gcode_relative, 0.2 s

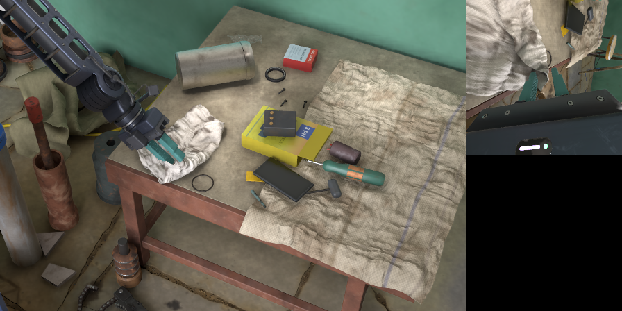R 769 -118 62, 35 -61 -71, 35 -61 71, 29. Camera 172 -1022 1246, 44 51 -74, 76 -65 0

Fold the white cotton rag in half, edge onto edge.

G91 G1 X0.2 Y-0.1 Z0.6 A0.0 B0.0 C0.0 S24.4
